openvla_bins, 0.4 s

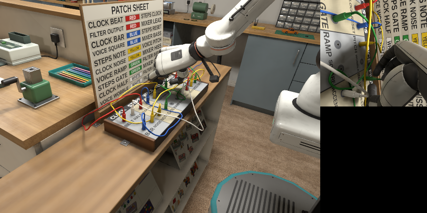R 23 -95 861, -11 37 92, -99 -1 -11, 10, tips 24 45 155, 25 90 156, 9 62 104, -14 58 89, -31 55 81. Base. Camera 421, 6 -86 -51

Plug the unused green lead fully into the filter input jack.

128 128 128 128 128 128 15 128 129 128 128 128 128 128 128 129 128 127 130 128 128 128 128 128 128
